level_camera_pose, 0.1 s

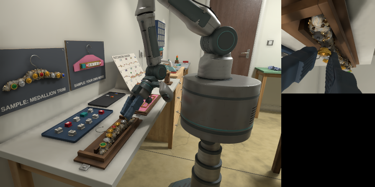R -55 290 643, -51 66 -55, 61 -17 -77, 19. Base. Camera 350, 0 29 96, 100 0 0
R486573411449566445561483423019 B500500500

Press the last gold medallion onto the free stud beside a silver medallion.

R487574411449566445561483423000
